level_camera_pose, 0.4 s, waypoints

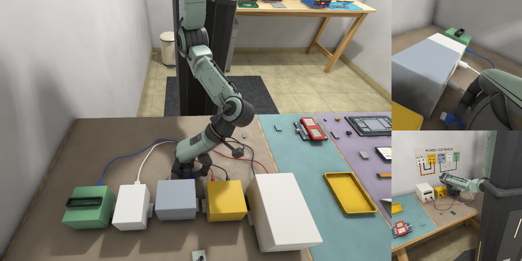R -2 547 269, 0 97 -24, -100 0 -3, 4, tips 24 39 129, 24 69 131, 8 53 79, -13 51 70. Base. Camera 564, 2 76 65, 100 -3 0
R499637317500597476400500497004t500500500i500500500m500500500r500500500 B500500500

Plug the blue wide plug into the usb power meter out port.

R500640316501597476400500496000t500504498i500497499m500499503r500499502
